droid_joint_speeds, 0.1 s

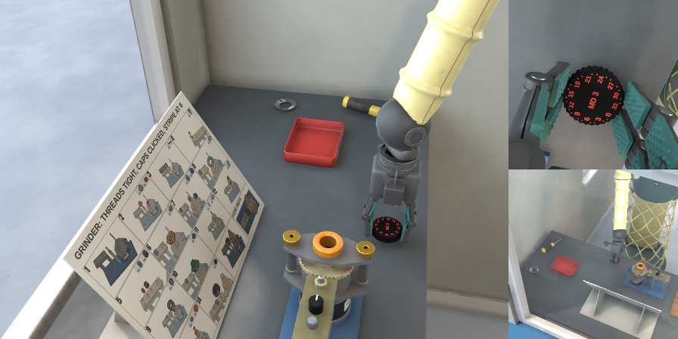R joints 127 -1 8 107 -16 -21 120, 702 -144 42, 0 0 -100, -99 16 0, 54. Torso joints 732. Base. Camera 844 585 760, 11 -77 -63, -99 -10 -5

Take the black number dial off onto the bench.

[-0.11, -0.01, -0.02, -0.03, -0.05, 0.08, 0.04, 0.61, 0.000, 0.000, 0.000, 0.00]
